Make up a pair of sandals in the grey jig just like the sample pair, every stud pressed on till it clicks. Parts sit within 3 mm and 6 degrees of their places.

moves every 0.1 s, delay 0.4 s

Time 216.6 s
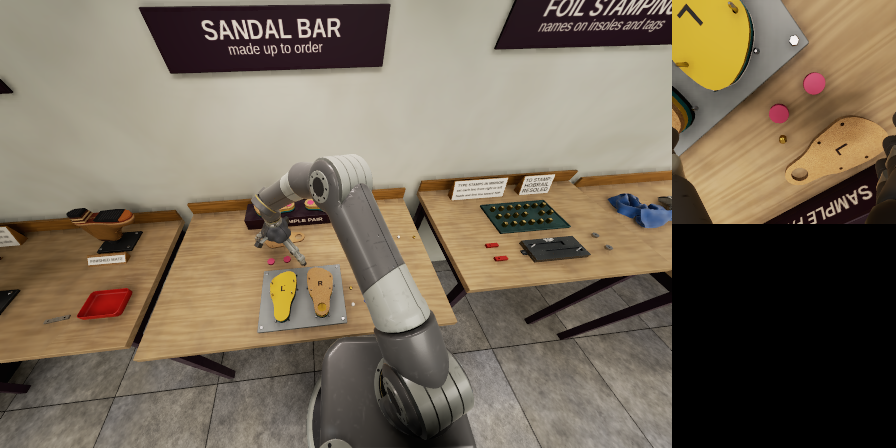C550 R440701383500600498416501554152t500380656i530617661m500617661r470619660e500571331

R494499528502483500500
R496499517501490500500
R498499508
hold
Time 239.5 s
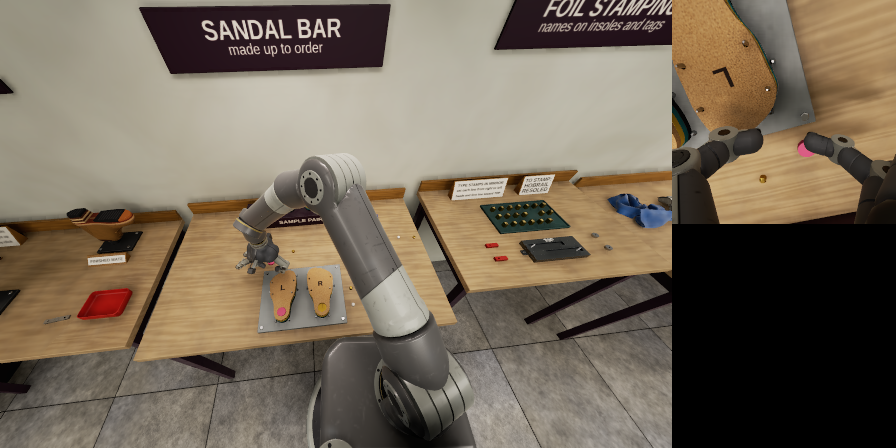C550 R431704362500600499403501524041t500466658i530625657m500531660r470625657e496568327

R498504505
R500501501
hold
hold
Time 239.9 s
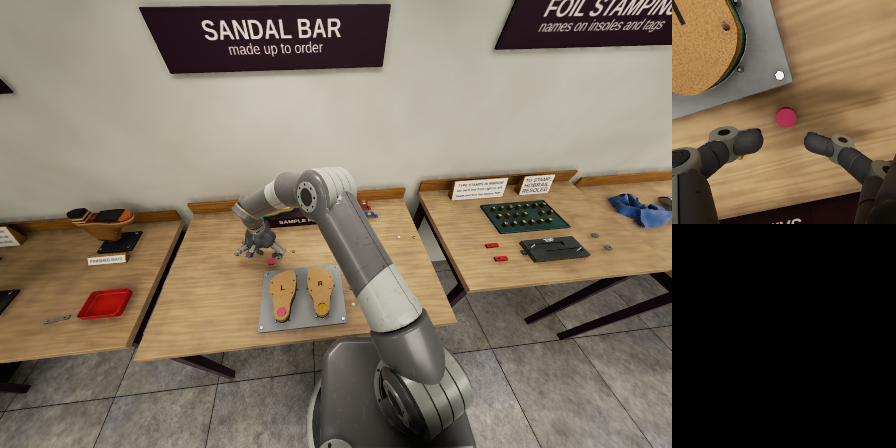C550 R426705376500600499403501524041t500466658i530625657m500531660r470625657e493579332

R500504500
R499509500
R499516500
R500521500
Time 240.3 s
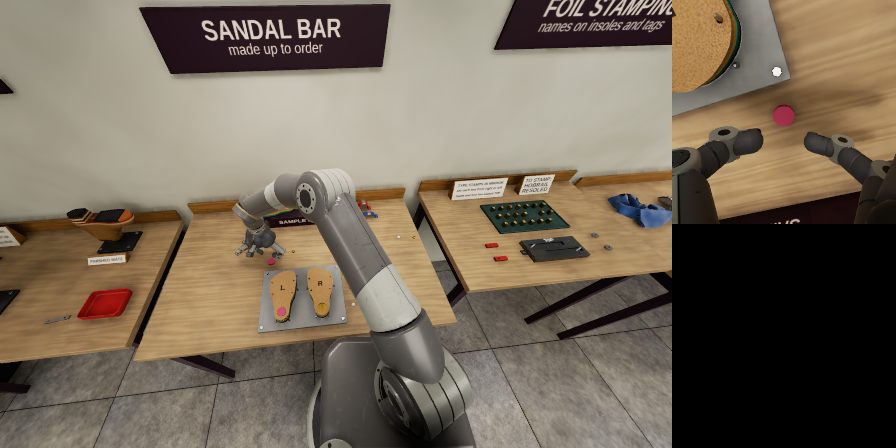C550 R425706377500600500403500524041t500466658i530625657m500531660r470625657e493580332

R500521500
R500518500
R500514500
R501511500
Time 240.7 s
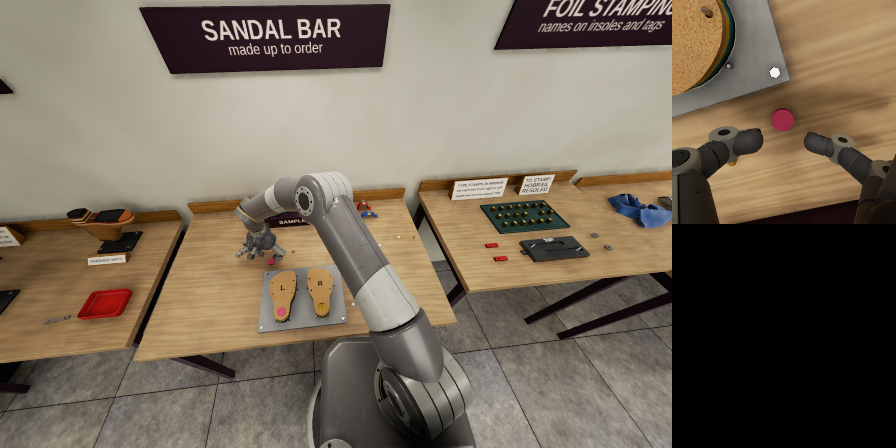C550 R425711377500600500403500524041t500466658i530625657m500531660r470625657e492583333

hold
R500501500
hold
Rt500507500m500496500
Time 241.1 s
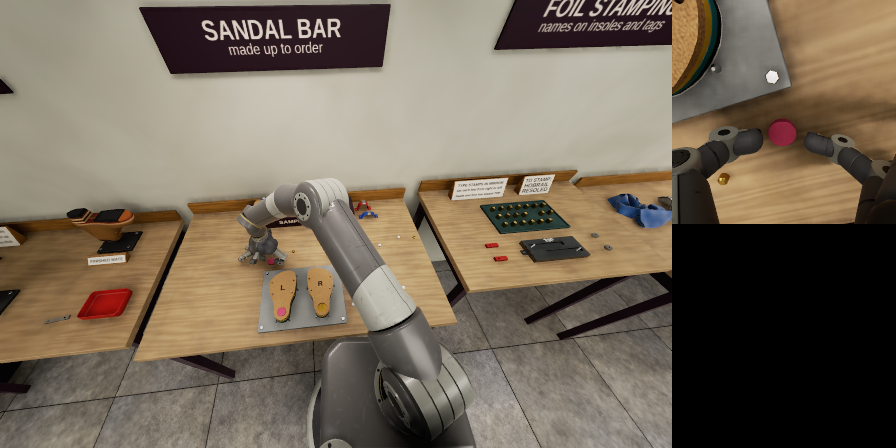C550 R425719377500600500403500524041t500466658i530625657m500531660r470625657e490588334

Rt500508500m500495500
Rm500495500
Rm500495500
Rm500495500
Rt500502500m500495500
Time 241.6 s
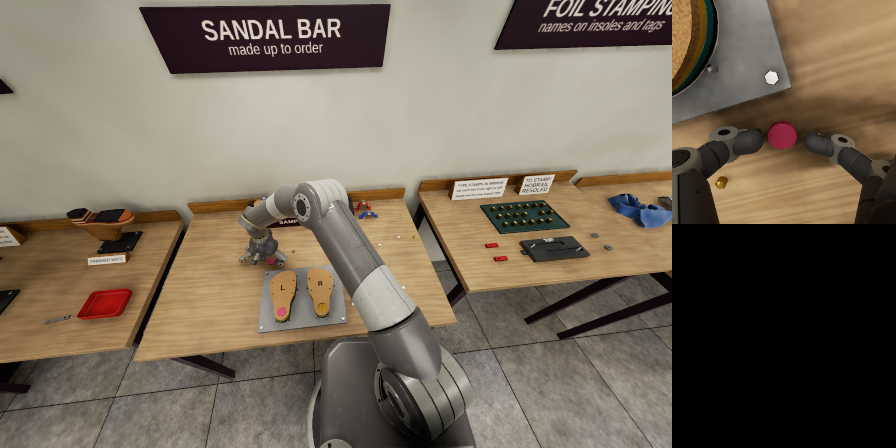C550 R425720377500600500403500524040t500467658i530625657m500531660r470625657e490589335

Rt500502500m500495500
Rt500499500m500499500
Rt500500499i500498502m500498499r500499501
Rt500501498i500494505m500497498r500495504
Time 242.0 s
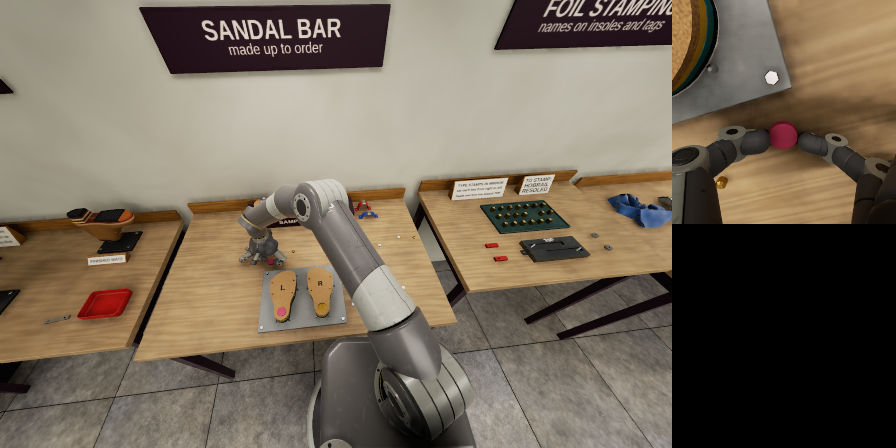C550 R425720377500600500403500524027t500474658i530625657m500524660r470625657e490589335

Rt500503499i500493506m500496499r500493506
Ri500492506r500493506
Ri500492506r500492506
Ri500492506r500493505
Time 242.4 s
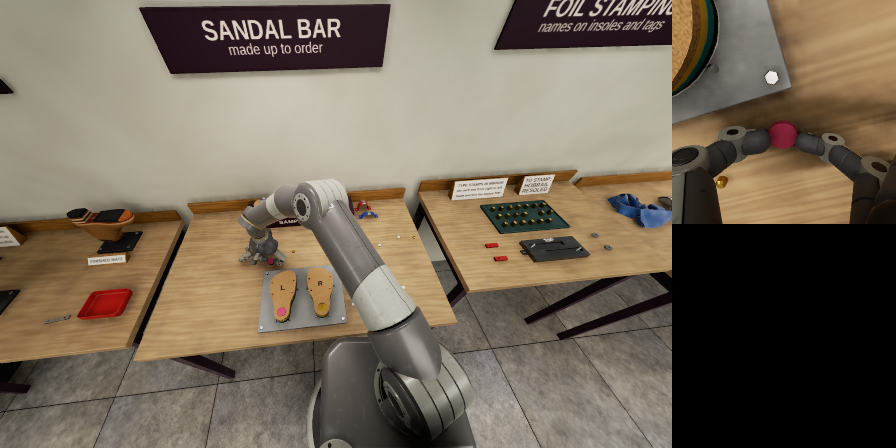C550 R425720377500600500403500524024t500474658i530624657m500522660r470625657e490589335

Ri500493505
R500500500i500492505r500495503
R501495500r500495503
R501488499t500503499m500496499r500495503e506493500
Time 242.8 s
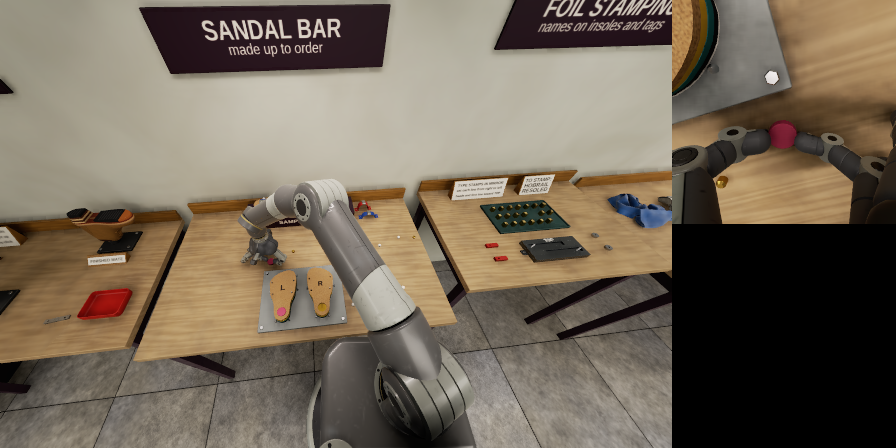C550 R425720377500600500403500524023t500474658i530616664m500521660r470617664e490589335

R504478497500498500500m500495498r500495503
R509469492500495500500
R519466482500490500500
R528468474500486500500
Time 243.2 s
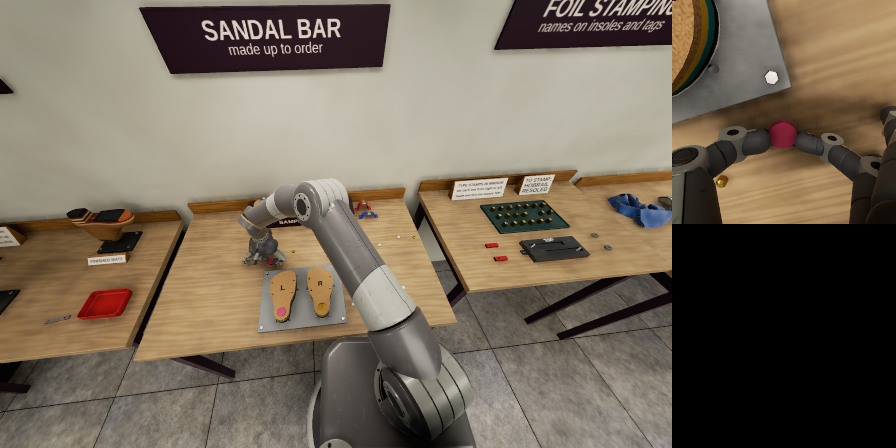C550 R425718377500600500403500524023t500475658i530607670m500521660r470609669e491587335

R535473468500483500500
R538479466499481499500
R539484464499481499500
R540488463499480499500
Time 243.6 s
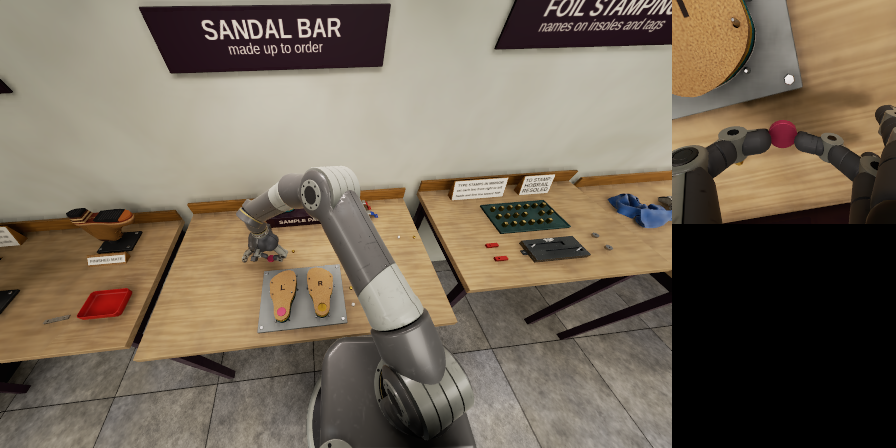C550 R430707373499600500401499516023t500475658i530606671m500521660r470605671e497576332

R541492463499480499500
R541494463499480499500
R540497463499480499500
R541499463500479500500
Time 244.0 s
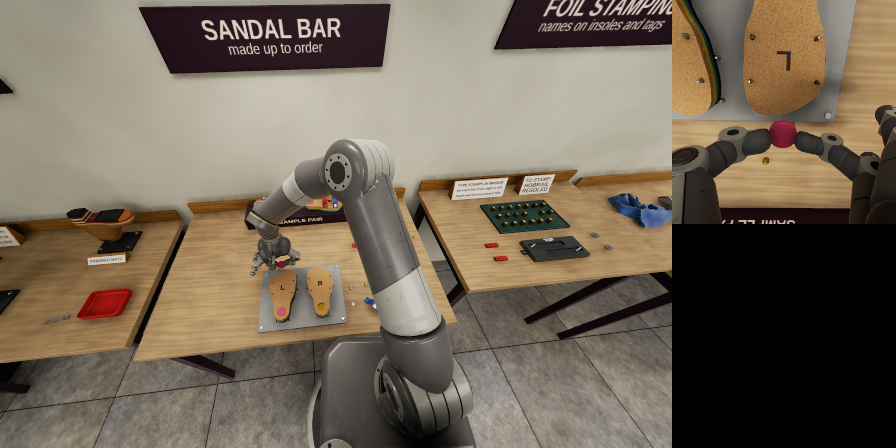C550 R446697358499600501401499489023t500475658i530606671m500521660r470605671e509559325

R541500462500479500500
R540502463499480499500
R536507468499483499500
R529512474499486499500
